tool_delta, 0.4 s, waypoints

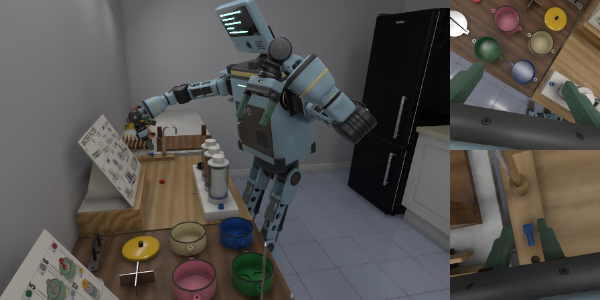R -432 573 1645, 39 92 9, 22 0 -98, 34. L 82 198 856, -38 90 -23, -53 -1 85, 110. Base. Camera 654, 0 33 94, 100 -1 0

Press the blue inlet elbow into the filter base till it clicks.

R489502526500500500500 L500500500500501500500 B499501500
